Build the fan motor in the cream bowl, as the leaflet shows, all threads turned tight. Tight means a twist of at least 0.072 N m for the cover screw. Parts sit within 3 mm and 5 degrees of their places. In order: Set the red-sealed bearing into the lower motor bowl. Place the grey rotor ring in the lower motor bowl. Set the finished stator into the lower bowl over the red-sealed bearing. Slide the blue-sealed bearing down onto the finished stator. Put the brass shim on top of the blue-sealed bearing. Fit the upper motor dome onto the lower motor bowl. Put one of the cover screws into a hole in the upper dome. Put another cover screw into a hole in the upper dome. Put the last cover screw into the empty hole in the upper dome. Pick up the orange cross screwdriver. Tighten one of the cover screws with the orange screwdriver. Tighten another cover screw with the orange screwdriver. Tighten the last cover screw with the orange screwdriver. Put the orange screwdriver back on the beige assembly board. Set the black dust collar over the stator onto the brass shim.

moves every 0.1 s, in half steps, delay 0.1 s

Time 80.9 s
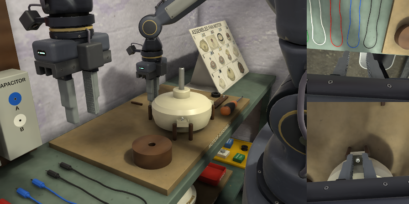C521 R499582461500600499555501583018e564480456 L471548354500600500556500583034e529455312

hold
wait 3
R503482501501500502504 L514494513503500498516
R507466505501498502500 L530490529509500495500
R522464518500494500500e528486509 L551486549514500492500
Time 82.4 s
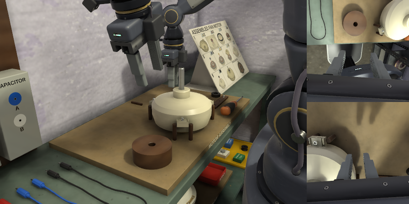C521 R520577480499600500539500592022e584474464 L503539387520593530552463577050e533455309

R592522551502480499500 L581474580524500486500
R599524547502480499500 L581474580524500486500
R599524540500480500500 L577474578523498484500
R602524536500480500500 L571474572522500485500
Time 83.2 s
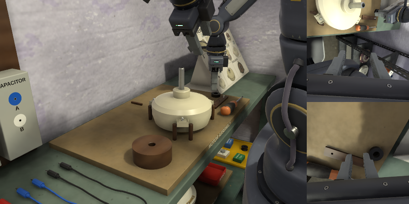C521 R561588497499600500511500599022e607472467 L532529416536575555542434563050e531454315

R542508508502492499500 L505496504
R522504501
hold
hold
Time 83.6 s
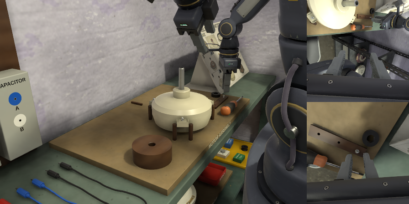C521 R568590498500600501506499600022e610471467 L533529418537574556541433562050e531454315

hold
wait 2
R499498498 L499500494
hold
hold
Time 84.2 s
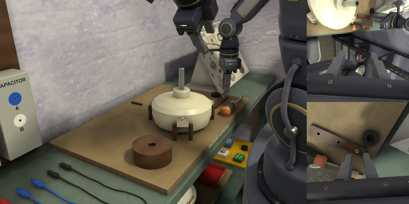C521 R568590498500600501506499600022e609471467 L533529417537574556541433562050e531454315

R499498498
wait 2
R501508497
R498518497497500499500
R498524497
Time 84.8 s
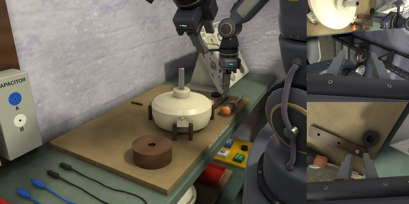C521 R568591498500600501506499600022e608473469 L533529417537574556541433562050e531454315

R501520497500500500478
R502514496 L502498496
R501508497
hold
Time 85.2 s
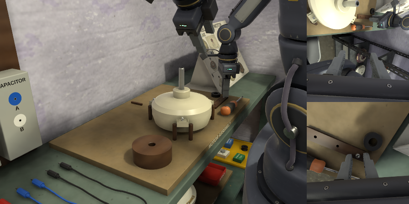C521 R568595498500600500506500600022e607474470 L533529417537574556541433562050e531454315

hold
hold
hold
hold
R501480497500498500500
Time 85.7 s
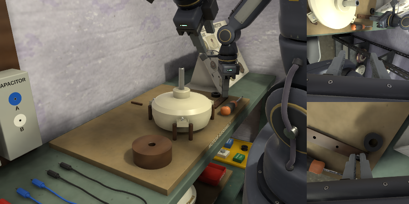C521 R568595498500600500506500600008e607474470 L533529417537574556541433562050e531454315

R498462492
R488456475500492500500
R476462454500484500500
R464466433500474500500
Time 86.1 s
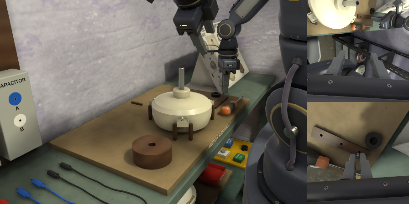C521 R566588495500600500502500600008e609470465 L533529417537574556541433562050e531454315

R455464418500468500500
R450462409500466500500
R448462405500466500500
R450464409500466500500
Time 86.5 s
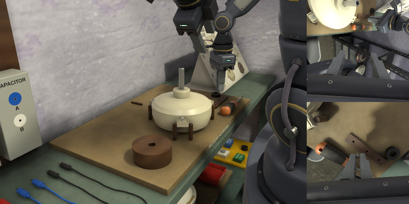C521 R556581477500600500479500598008e607465459 L533529417537574556541433562050e531454315

R453466414498468501500e490492490
R462474430497474499500
R472484447499482498500
R484500468500488500500
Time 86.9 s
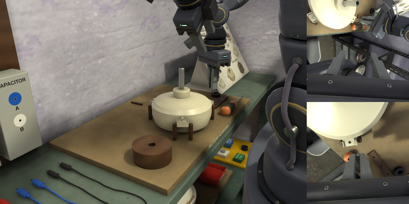C521 R546575461500600500458500591008e604463457 L533529417537574556541433562050e531454315

R494514485
R499514494
hold
hold
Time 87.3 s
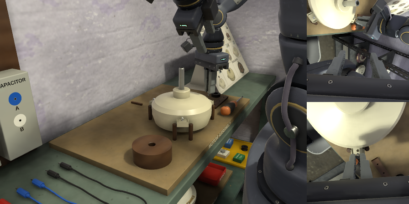C521 R545577458500600500455500589008e602464458 L533529417537574556541433562050e531454315

hold
hold
hold
R503500501
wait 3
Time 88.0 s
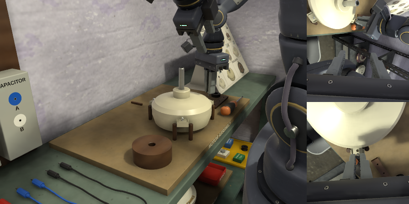C521 R545577458500600500455500589008e602464458 L533529417537574556541433562050e531454315

R499508498
R499516498
R501518497
R501514497
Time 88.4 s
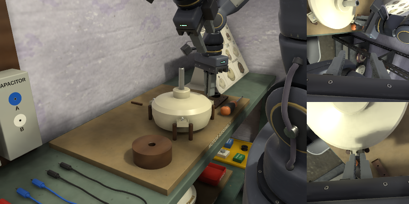C521 R545580458501600500455500589008e600465459 L533529417537574556541433562050e531454315

R501510497
R502508499
R502510499
R502508499
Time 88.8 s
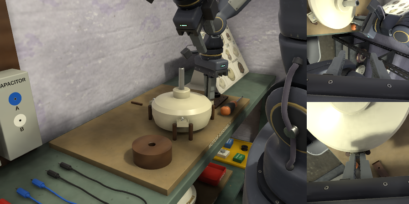C521 R545582458500600500455500589008e599466460 L533529417537574556541433562050e531454315

R502504499
hold
hold
R502500499500500500510
R502498499
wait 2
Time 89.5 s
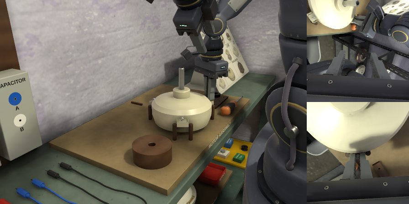C521 R545582458500600500455500589009e598467460 L533529417537574556541433562050e531454315

hold
hold
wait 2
R501480497500500500530
R502466499
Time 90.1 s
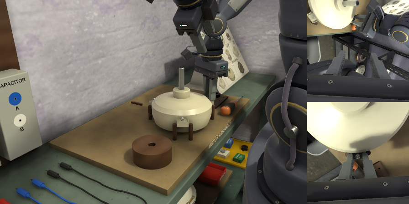C521 R545581458500600500455501589018e599466460 L533529417537574556541433562050e531454315

R505466501500498500500
R510478506500494500500
R525494516500486500500
R542510529500476500500
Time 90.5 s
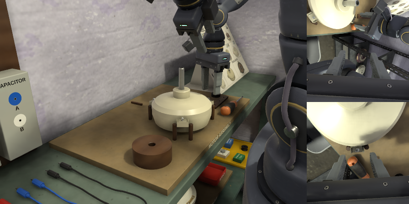C521 R547576460500600500451500587048e604464458 L533529417537574556541433562050e531454315

R563520542500464500500
R577526553500456500500
R577526553501456502500
R573524550500458500500
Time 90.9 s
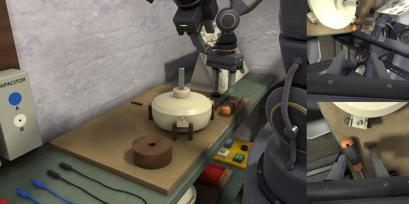C521 R562582470500600499428500569048e612464458 L533529417537574556541433562050e531454315

R556516537502468499500
R537510525502478499500
R519506510500488500500
hold
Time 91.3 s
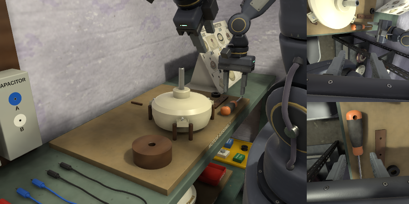C521 R570585476500600499417500555048e616465459 L533529417537574556541433562050e531454315

hold
hold
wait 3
R500498496
hold
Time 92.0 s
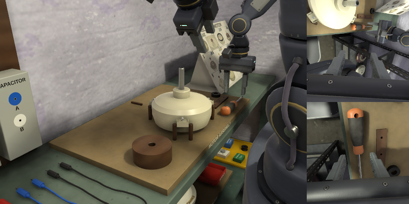C521 R570585476500600499417500555048e616465459 L533529417537574556541433562050e531454315

hold
hold
R500514500
R500532500
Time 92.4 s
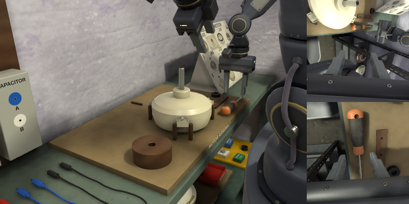C521 R570586476500600499417500555048e616465460 L533529417537574556541433562050e531454315

R500546500503500501500
R502548499503502501500
R501538497
R501526497500500500460
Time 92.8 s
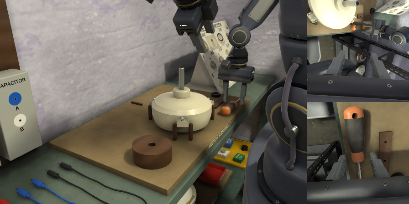C521 R570595476500600500417500556048e611470466 L533529417537574556541433562050e531454315

R502514499500500500460
R500508500500500500460
hold
R501500497500500500465
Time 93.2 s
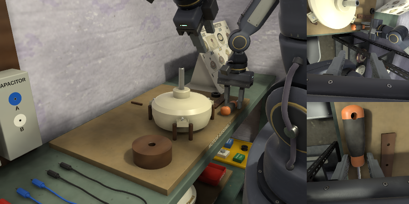C521 R570598476500600500417500556027e609472468 L533529417537574556541433562050e531454315

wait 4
R502498499
hold
hold
hold
R501478497 L509504511
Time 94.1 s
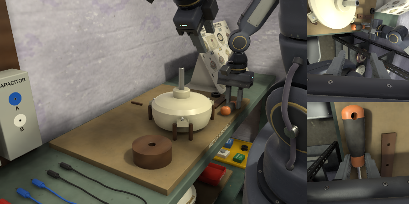C521 R570598476500600500417500556027e609472468 L533529417537574556541433562050e531454315

R500458496 L519508526
R498440492496500505500 L533512541
R495432487489500509500 L540516558
R491436480482500513500 L549520569
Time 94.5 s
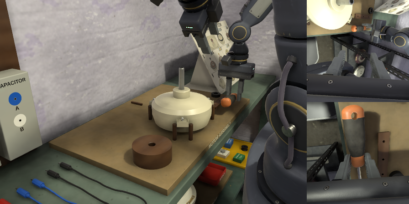C521 R569586475497600496417499556027e616466460 L539532426537575556541433562050e528454324

R487448473475500517500 L552522574
R485454470470500520500 L549520569
R483452466466498522500 L541518559
R482450464466498522500 L529512543
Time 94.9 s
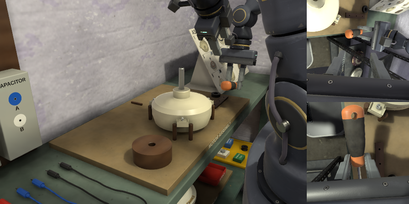C521 R566576469484596476417500556027e623464456 L549536441537575555542433562050e527455340

R482448464467500523500 L519508526
R482448464467500523500 L510502510
R482448464466500522500
R484452468470500520500
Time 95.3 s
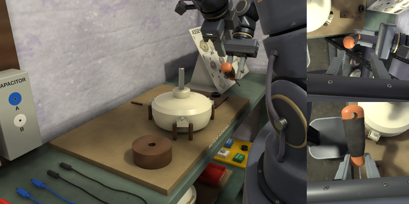C521 R562565462469583454417500556027e627463454 L552538445537575556541433562050e527456344

R488456470473500518500
R493466479480500514500
R495478487487500510500
R495488491e508508507
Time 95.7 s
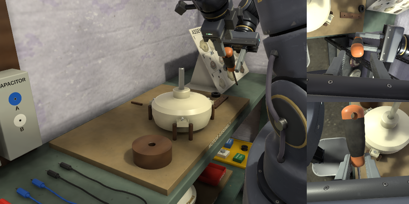C521 R560558458461572442417499556027e628464454 L552537445537574556541433562050e527456344

Re507506505
hold
hold
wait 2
L506508506
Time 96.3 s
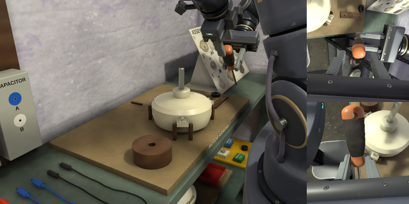C521 R560558458460571442417499556027e629464455 L552537445537574556541433562050e527456344

L511520515
L517532525
L520540530
L521540532
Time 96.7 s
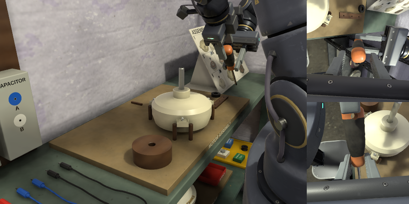C521 R560558458461571442417499556027e629464455 L554543450537574556541433562050e526458352

L519536528
L514528520
L510518513502498499460
L507510508502498499460
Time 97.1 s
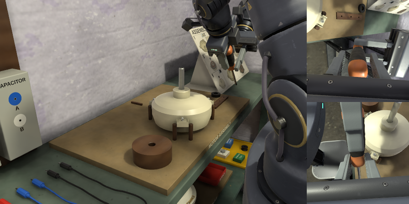C521 R560558458461571442417499556027e629464455 L558550455537574556541433562050e526461360

L503504501500500500460
L502502499500500500460
L501500497500500500469
hold
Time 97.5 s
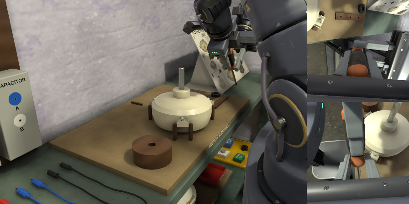C521 R560558458461571442417499556027e629464455 L558551456537574556541433562029e526462361

hold
hold
hold
hold
R501498497500500500520
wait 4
